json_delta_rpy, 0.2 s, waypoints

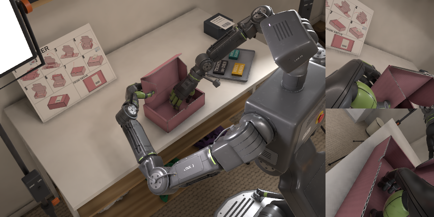R 504 -37 818, 22 0 -98, 14 99 2, 49, tips 13 18 124, 20 83 125, 4 81 125, -13 82 121, -27 84 110. L 590 86 955, -9 -92 -37, -100 9 0, 39, tips 15 -17 124, 21 -71 126, 4 -71 125, -13 -72 121, -27 -74 109. Base. Camera -294 837 2017, 51 -48 -72, -74 -67 -9

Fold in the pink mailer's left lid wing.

{"right": {"position": {"x": -1.7, "y": -5.8, "z": -15.3}, "rotation": {"roll": -1.3, "pitch": 0.7, "yaw": -0.1}, "grip": 0.54, "thumb": {"thumb_x": 2.2, "thumb_y": -4.0, "thumb_z": 0.8}, "index": {"index_x": 1.2, "index_y": -3.5, "index_z": -0.3}, "middle": {"middle_x": 0.0, "middle_y": -0.7, "middle_z": 0.0}, "ring": {"ring_x": 0.0, "ring_y": 0.2, "ring_z": 0.0}, "little": {"little_x": 0.0, "little_y": -0.9, "little_z": -0.2}}, "left": {"position": {"x": 1.1, "y": 4.6, "z": -1.1}, "grip": 0.48, "thumb": {"thumb_x": 0.0, "thumb_y": 5.0, "thumb_z": -0.1}, "index": {"index_x": 0.0, "index_y": -3.8, "index_z": -0.3}, "middle": {"middle_x": 0.0, "middle_y": -2.8, "middle_z": -0.3}, "ring": {"ring_x": 0.0, "ring_y": -4.0, "ring_z": 0.0}, "little": {"little_x": 0.0, "little_y": -4.2, "little_z": 0.0}}, "base": {"forward": 0.1, "left": 0.1, "turn_left": 0.0}}
